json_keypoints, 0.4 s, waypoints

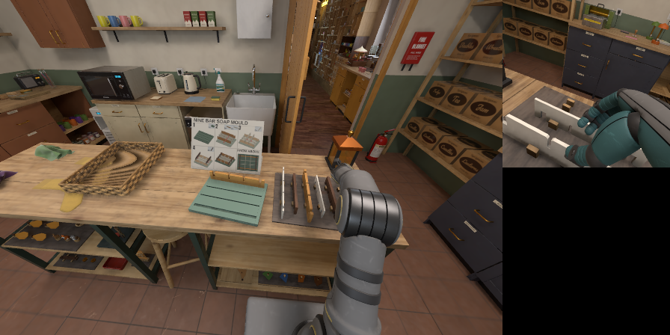R 589 -232 105, 51 -3 -86, -7 -100 0, 26, tips 13 20 105, 18 59 105, 3 59 105. Base. Head 5 39. Camera 25 165 646, 78 6 -63, 8 -100 0
{"arm": {"points": [528.3, -227.9, 208.1, 591.1, -209.2, 105.0, 587.7, -254.9, 104.8], "thumb": [12.9, 20.3, 104.6], "index": [17.7, 58.5, 105.1], "middle": [3.0, 58.8, 105.0]}, "base": [0.0, 0.0, 0.000], "head": [0.080, 0.680]}

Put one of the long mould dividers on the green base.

{"arm": {"points": [528.3, -227.4, 155.3, 591.0, -208.9, 52.2, 587.6, -254.0, 51.9], "thumb": [13.1, 21.1, 104.0], "index": [17.4, 58.1, 105.2], "middle": [3.0, 58.9, 105.0]}, "head": [0.077, 0.680]}
